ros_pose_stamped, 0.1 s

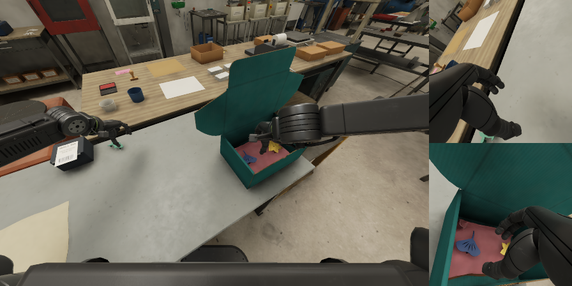R 430 -149 212, 0 -1 -100, 100 0 0, 45, tips 13 10 104, 20 68 105, 5 68 105, -8 34 56, -18 33 50. L 529 383 130, 0 0 -100, -98 20 0, 57, tips 13 -5 105, 20 -75 106, 5 -74 106, -8 -34 56, -18 -33 50. Base. Head 0 50. Camera 130 1 577, 64 0 -77, 0 -100 0
right_pose: {position: {x: 0.4301, y: -0.1493, z: 0.2119}, orientation: {x: 0.709, y: 0.706, z: -0.003, w: 0.001}}
right_gripper: {position: 0.0452}
right_thumb: {thumb_x: 0.0127, thumb_y: 0.0104, thumb_z: 0.1044}
right_index: {index_x: 0.0201, index_y: 0.0680, index_z: 0.1050}
right_middle: {middle_x: 0.0055, middle_y: 0.0683, middle_z: 0.1050}
right_ring: {ring_x: -0.0082, ring_y: 0.0341, ring_z: 0.0559}
right_little: {little_x: -0.0178, little_y: 0.0330, little_z: 0.0503}
left_pose: {position: {x: 0.5293, y: 0.3827, z: 0.1298}, orientation: {x: 0.632, y: -0.775, z: 0.000, w: 0.003}}
left_gripper: {position: 0.0573}
left_thumb: {thumb_x: 0.0130, thumb_y: -0.0046, thumb_z: 0.1049}
left_index: {index_x: 0.0200, index_y: -0.0747, index_z: 0.1056}
left_middle: {middle_x: 0.0051, middle_y: -0.0744, middle_z: 0.1056}
left_ring: {ring_x: -0.0083, ring_y: -0.0338, ring_z: 0.0558}
left_little: {little_x: -0.0177, little_y: -0.0328, little_z: 0.0501}
base: {forward: 0.0000, left: 0.0000, turn_left: 0.000}
head: {pan: 0.001, tilt: 0.871}

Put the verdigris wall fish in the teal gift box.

right_pose: {position: {x: 0.4301, y: -0.1494, z: 0.2119}, orientation: {x: 0.709, y: 0.706, z: -0.003, w: 0.001}}
right_thumb: {thumb_x: 0.0128, thumb_y: 0.0102, thumb_z: 0.1044}
right_index: {index_x: 0.0201, index_y: 0.0682, index_z: 0.1050}
right_middle: {middle_x: 0.0055, middle_y: 0.0686, middle_z: 0.1050}
right_ring: {ring_x: -0.0090, ring_y: 0.0341, ring_z: 0.0554}
right_little: {little_x: -0.0176, little_y: 0.0330, little_z: 0.0503}
left_pose: {position: {x: 0.5453, y: 0.4190, z: 0.1117}, orientation: {x: 0.629, y: -0.777, z: 0.000, w: 0.003}}
left_gripper: {position: 0.0576}
left_thumb: {thumb_x: 0.0131, thumb_y: -0.0043, thumb_z: 0.1048}
left_index: {index_x: 0.0200, index_y: -0.0749, index_z: 0.1056}
left_middle: {middle_x: 0.0051, middle_y: -0.0739, middle_z: 0.1056}
left_ring: {ring_x: -0.0083, ring_y: -0.0338, ring_z: 0.0560}
left_little: {little_x: -0.0174, little_y: -0.0328, little_z: 0.0500}
base: {forward: 0.0000, left: 0.0001, turn_left: 0.000}
head: {pan: 0.003, tilt: 0.872}
